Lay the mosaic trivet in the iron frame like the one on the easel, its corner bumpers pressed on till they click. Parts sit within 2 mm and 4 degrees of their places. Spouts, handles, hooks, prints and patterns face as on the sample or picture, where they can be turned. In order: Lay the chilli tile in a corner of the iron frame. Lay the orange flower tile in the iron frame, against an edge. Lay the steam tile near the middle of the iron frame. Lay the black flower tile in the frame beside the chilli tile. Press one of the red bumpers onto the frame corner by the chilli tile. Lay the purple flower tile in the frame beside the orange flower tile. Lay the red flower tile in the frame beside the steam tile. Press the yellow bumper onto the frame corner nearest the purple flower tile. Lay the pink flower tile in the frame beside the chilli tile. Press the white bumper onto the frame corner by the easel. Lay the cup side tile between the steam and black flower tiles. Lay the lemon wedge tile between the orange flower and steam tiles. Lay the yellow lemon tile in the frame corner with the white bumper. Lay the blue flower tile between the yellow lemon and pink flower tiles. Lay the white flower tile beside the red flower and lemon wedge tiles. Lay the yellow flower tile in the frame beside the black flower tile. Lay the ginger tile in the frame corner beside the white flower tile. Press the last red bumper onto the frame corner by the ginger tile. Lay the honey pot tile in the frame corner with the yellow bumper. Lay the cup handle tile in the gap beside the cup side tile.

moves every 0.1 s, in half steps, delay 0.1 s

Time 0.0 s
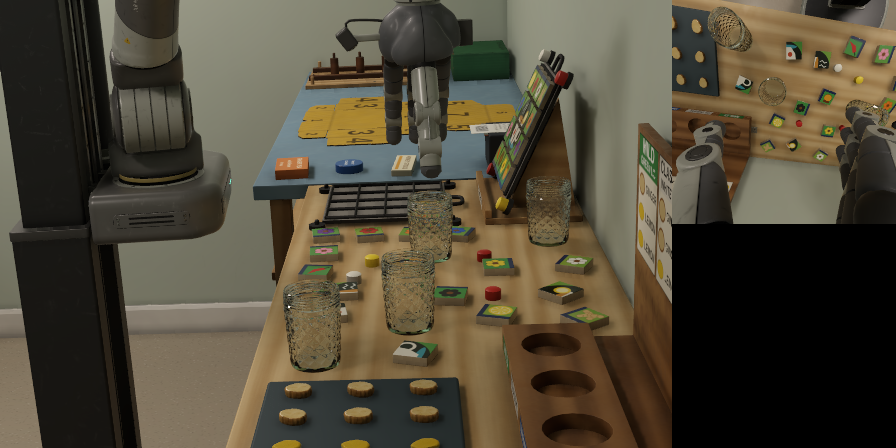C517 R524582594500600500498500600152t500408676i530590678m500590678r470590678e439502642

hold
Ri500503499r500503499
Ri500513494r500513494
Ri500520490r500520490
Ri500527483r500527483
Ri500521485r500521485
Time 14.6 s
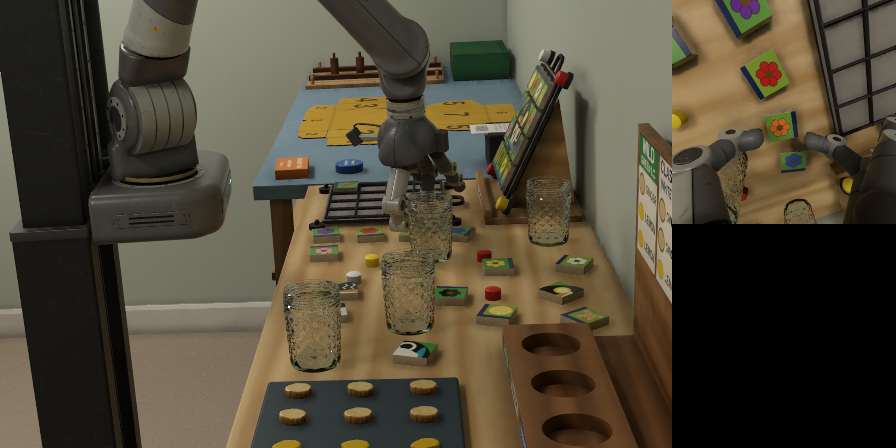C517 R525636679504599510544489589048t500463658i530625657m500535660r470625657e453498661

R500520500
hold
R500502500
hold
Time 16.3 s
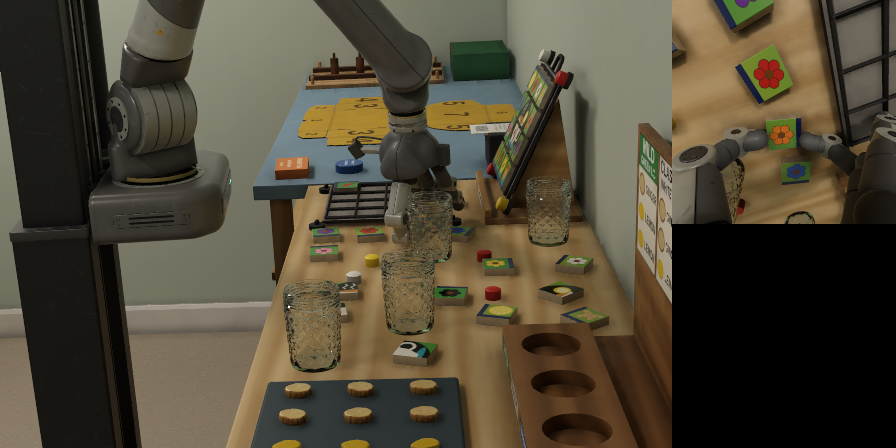C517 R526639679504599510544490589037t500469658i530613667m500529660r470613667e455499660

Ri500492505r500492505
hold
R500492500
R500478500500502500500t500512495i500493504r500495503e482492504
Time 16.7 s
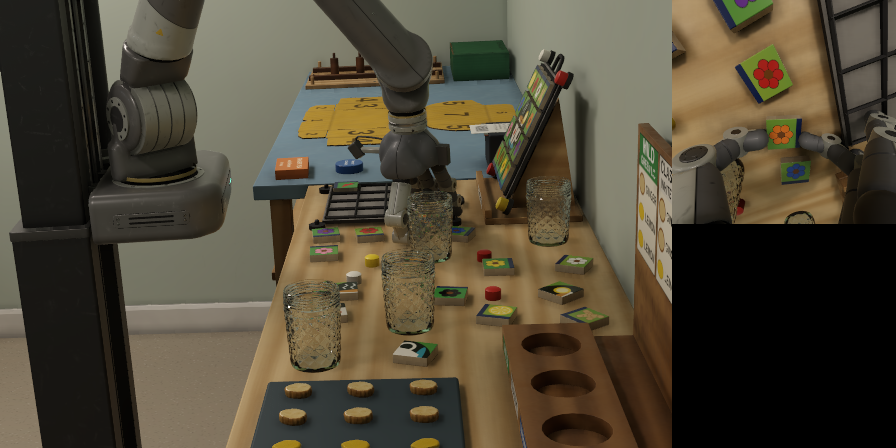C517 R526638679504599510544489589036t500469658i530608670m500529660r470606671e455499660

R499462503498512501500i500492504r500494503
R498450510499530503500
R497454519498550505500i500494503r500496502
R495466524499564507500i500494503r500496502
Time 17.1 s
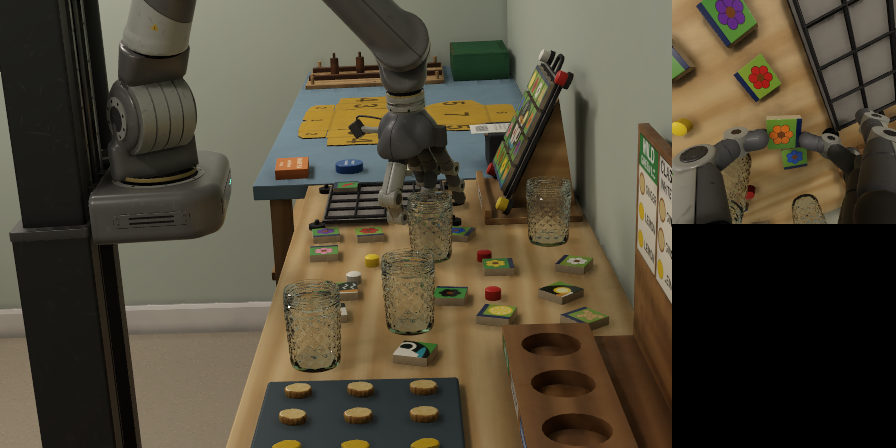C517 R525629681505600508563491577036t500469658i530600674m500529660r470599674e449495667

R496480526499570507500
R496490526498572505500
R496496526498574505500
R496498526498574505500
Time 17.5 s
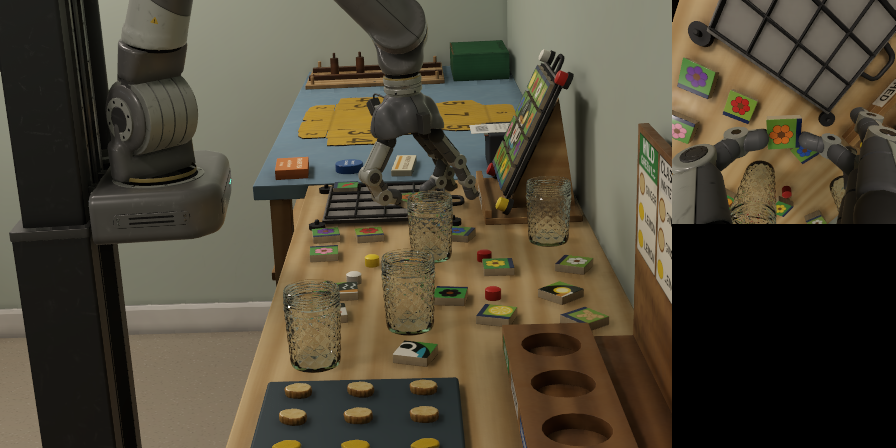C517 R524626687504600504594495533036t500469658i530595676m500529660r470596676e447493675

R496500526497572503500
R496500526497572503500
R496500526497574503500
R496500526496574502500
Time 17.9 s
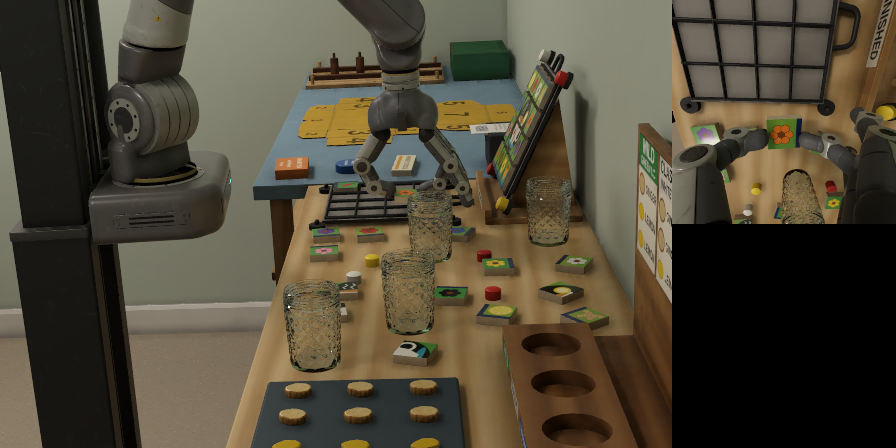C517 R523626693502600501597498477036t500469658i530595676m500529660r470596676e448493679

R496500526497572499500
R494498527497572499500
R495498524496574500500
R496500526496574500500
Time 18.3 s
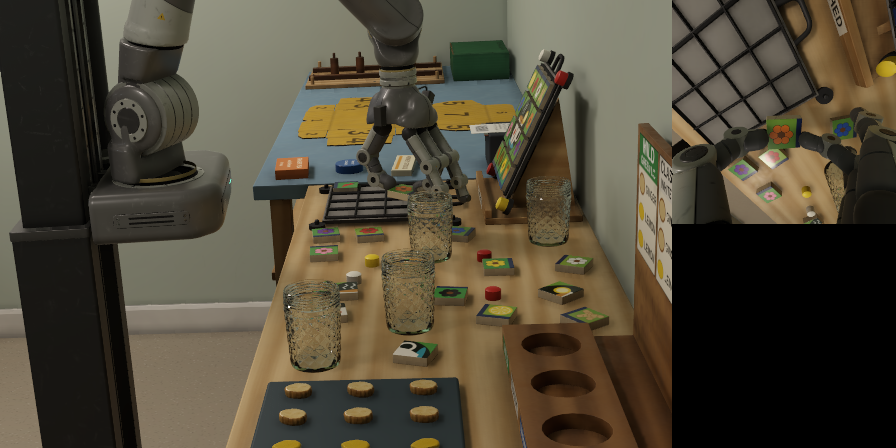C517 R522626699501600496565496424036t500469658i530595676m500529660r470596676e448493683

R496502526497574497500e507502506
R496500526496574495500
R495504524497570497500
R496512526497566497500
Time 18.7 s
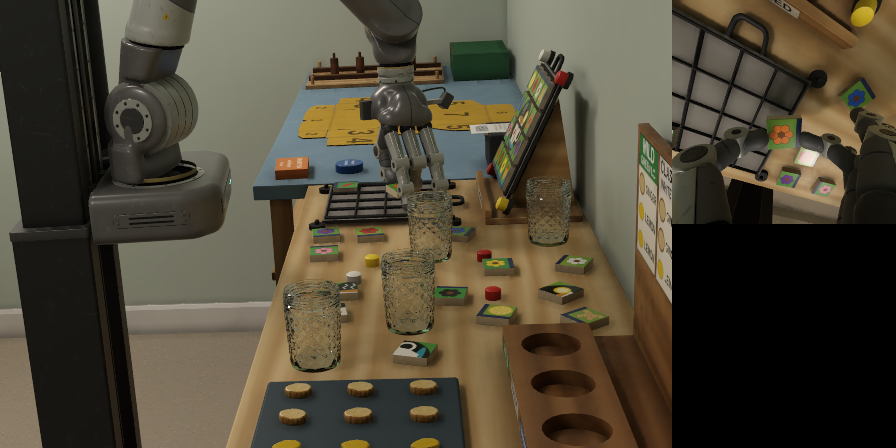C517 R521627704500600493522493403036t500469658i530595676m500529660r470596676e450493685

R499522518497554497500
R500526511497532497500
R500520504499514498500
R498510501
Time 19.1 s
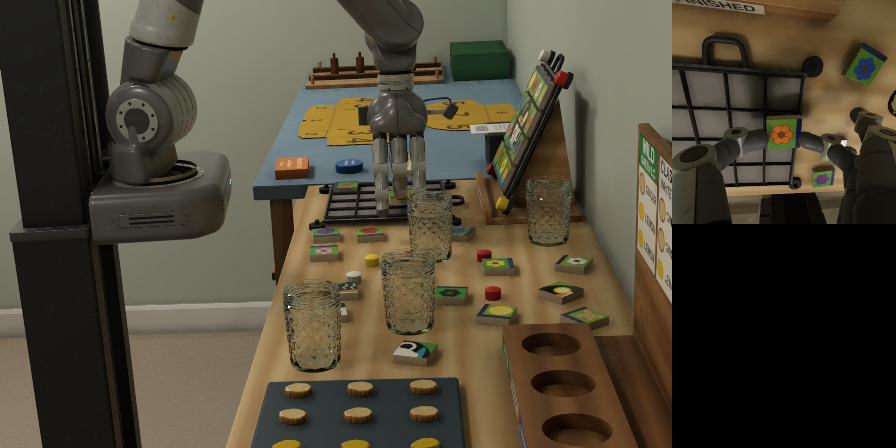C517 R521632707500600491494491401036t500469658i530595676m500529660r470596676e455494686

hold
hold
hold
hold
Rt500511495i500511494m500481491r500511494
